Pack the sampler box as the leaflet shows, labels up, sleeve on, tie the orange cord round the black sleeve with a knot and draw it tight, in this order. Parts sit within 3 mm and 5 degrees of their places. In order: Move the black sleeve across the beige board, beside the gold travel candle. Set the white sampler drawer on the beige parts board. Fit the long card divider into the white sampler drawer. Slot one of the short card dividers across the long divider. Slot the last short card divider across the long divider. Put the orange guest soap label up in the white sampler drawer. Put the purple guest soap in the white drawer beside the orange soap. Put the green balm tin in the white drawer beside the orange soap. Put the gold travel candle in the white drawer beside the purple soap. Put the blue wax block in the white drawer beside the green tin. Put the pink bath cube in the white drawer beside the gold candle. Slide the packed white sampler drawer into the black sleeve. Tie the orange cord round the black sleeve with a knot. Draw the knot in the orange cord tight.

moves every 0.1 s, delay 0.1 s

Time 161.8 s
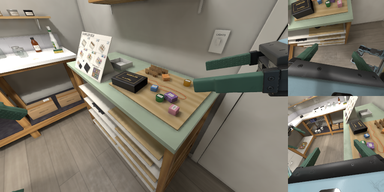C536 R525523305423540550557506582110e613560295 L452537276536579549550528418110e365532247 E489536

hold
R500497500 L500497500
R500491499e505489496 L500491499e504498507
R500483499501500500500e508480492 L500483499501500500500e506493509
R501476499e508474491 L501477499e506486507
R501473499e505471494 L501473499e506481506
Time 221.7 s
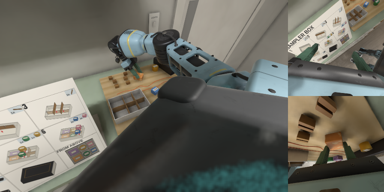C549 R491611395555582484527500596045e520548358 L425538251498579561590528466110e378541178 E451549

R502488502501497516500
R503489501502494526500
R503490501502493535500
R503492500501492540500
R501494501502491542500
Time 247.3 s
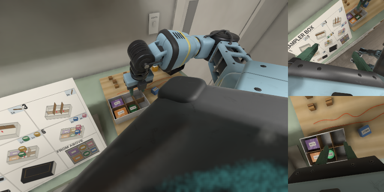C549 R491597351487597520586501552047e575547355 L425538251498579561590528466110e378541178 E451549

R518497550501473502500
R518498549501473501500
R518499549502473501500
R518501549502472501500
R518503549501472501500
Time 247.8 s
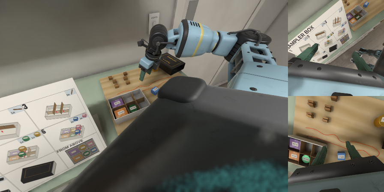C549 R501596378476596512550502587061e588545349 L425538251498579561590528466110e378541178 E451549

R518503549501473501500
R518504549502473502500
R519506548502473501500
R518507546502474501500e480500511
R517507543501475501500e474502512
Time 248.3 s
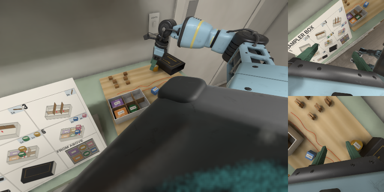C549 R511598404471596499502502600061e582546353 L425538251498579561590528466110e378541178 E451549

R513505535501480501500e474503511
R509506524501487500500
R505503513502493500500
hold
hold
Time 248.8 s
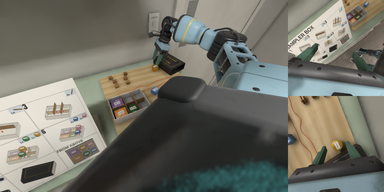C549 R516601418471595492475500597061e573548356 L425538251498579561590528466110e378541178 E451549

R500500500500500499500
hold
hold
R500506500
R501512500
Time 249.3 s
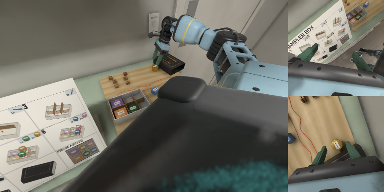C549 R516601418471596492475500597061e572548356 L425538251498579561590528466110e378541178 E451549

R501519501
R501522501
R500518500
R500510500
R500504500
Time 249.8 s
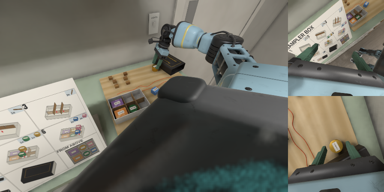C549 R517610418472596492475500597061e572551356 L425538251498579561590528466110e378541178 E451549

hold
hold
R500500500500500500478
hold
hold
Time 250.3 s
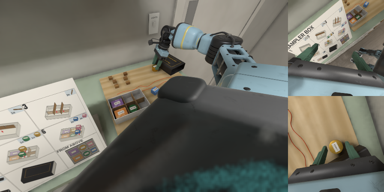C549 R516611418471596492475500597043e572551357 L425538251498579561590528466110e378541178 E451549

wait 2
R500500500500500500497
R500500500500500500497
R500500500500500500497
R500500500500500500497
R500497500500500500497
R500493500500500500497
R500483499
R499472498
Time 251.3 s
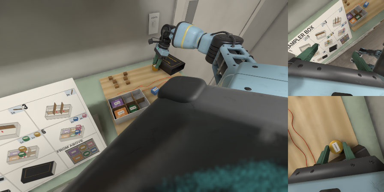C549 R517607418472596492475500597042e572550356 L425538251498579561590528466110e378541178 E451549

R495468492
R490472481
R484480470
R479487461499501500500
R477493456499501499497
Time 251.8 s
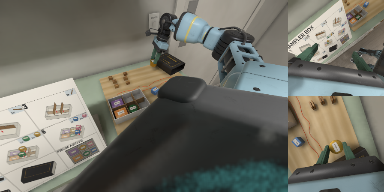C549 R510594406472596493475500597042e578546354 L425538251498579561590528466110e378541178 E451549

R476496455499501500497
R475498454499501500500
R476498454499502500497
R475499454
R476500455500501500500
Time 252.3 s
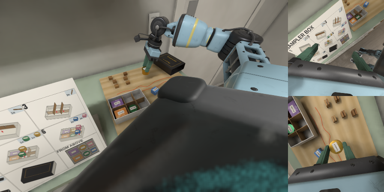C549 R497593381472596493478500598042e582546353 L425538251498579561590528466110e378541178 E451549

R475501454499501500500e495498503
R475501455499501500500
R476502455500501500500
R476504455500501500500
R478506458499501500500
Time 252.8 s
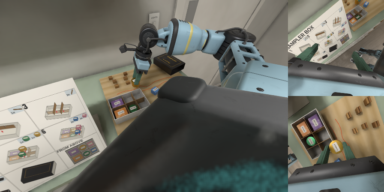C549 R483594356472596494480500598042e575546355 L425538251498579561590528466110e378541178 E451549

R481508464499501500500
R487509475
R493508487
R498506495e497498501
hold
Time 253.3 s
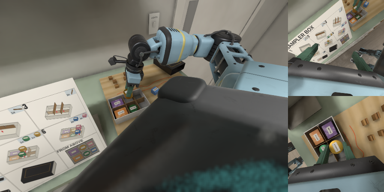C549 R477598345472596494481501598042e569548358 L425538251498579561590528466110e378541178 E451549

hold
hold
hold
R499504500
R498508500500501500500
R498513500
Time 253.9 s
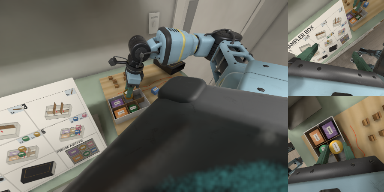C549 R477599345472596494481501598042e569548358 L425538251498579561590528466110e378541178 E451549

R499515500
R500513500
R500509500
R500505500
hold
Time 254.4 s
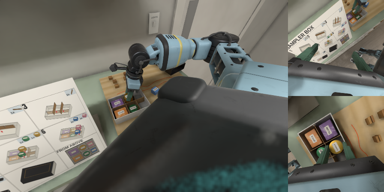C549 R477605345472596494482501598042e568550358 L425538251498579561590528466110e378541178 E451549

hold
hold
R500500500500500500506
hold
hold
hold
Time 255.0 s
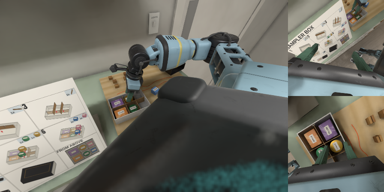C549 R477606345472596494482501598048e568550358 L425538251498579561590528466110e379541178 E451549

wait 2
R501494500
R503487501500498500500
R511481506500495500500
R520480511500491500500
R531484516501486499500
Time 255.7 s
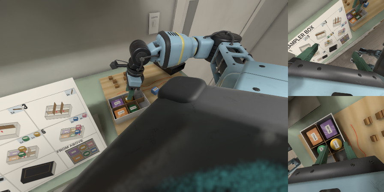C549 R480600346472596493477501597048e574547356 L425538251498579561590528466110e379541178 E451549

R539490520501483499507
R543497522500482500500
R543503522500481500500
R541508521500481499500
R538511520500483499500
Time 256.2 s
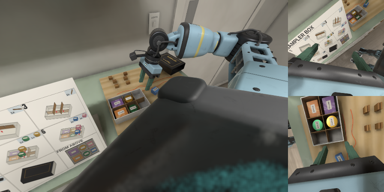C549 R501597357477596485447500585055e590545347 L425538251498579561590528466110e378541178 E451549

R529510515501487500500
R519508509501491500500
R509504504
hold
R500500501
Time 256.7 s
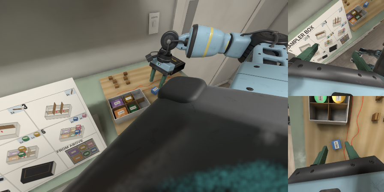C549 R513601363480596482433500574055e595544344 L425538251498579561590528466110e378541178 E451549

hold
R500501500
R500507500
R501514500500499500500
R501520500
R501523499
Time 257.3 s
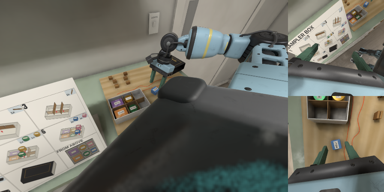C549 R513605363480596481432500574055e595545344 L425538251498579561590528466110e379541178 E451549

R501519500
R500512500500500500500
R500506500
hold
hold
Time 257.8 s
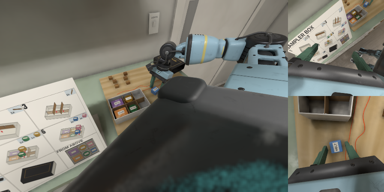C549 R513612363480596481432500574055e594545345 L425538251498579561590528466110e379541178 E451549

R500500500500500500477
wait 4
R500500500500500500496
hold
hold
R500494500
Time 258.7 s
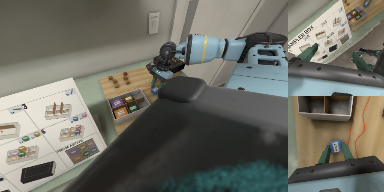C549 R513612363480596481432500574036e594545345 L425538251498579561590528466110e379541178 E451549

R500486499
R499474497
R496465494500502500500
R489467483499506500500
R481475471499509500500
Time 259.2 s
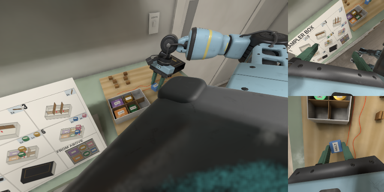C549 R512600361479596482434500575036e595544344 L425538251498579561590528466110e378541178 E451549

R474486461499512499500
R471495457499513500500
R473505460500512500500
R478510466500511500500
R486511478499507501500e489502507
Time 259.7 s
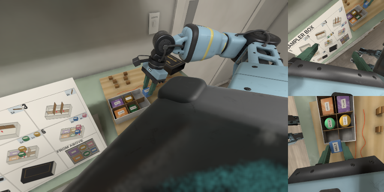C549 R498597340477596487452501588036e587546350 L425538251498579561590528466110e379541178 E451549

R494510490499503501500e495499503
R498505497
hold
hold
hold
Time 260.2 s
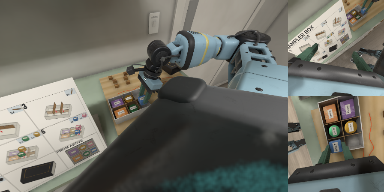C549 R496600336475596487456501590036e586546350 L425537250498579561590528466110e379541178 E451549

R500504501500501499500
R500508501500501498500
R500513500
R500517500
R501519500
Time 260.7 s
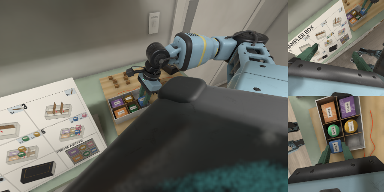C549 R496604336477596487457502590036e585547351 L425538251498579561590528466110e379541178 E451549

R501518500
R500513500500500500500
R500509500
hold
hold
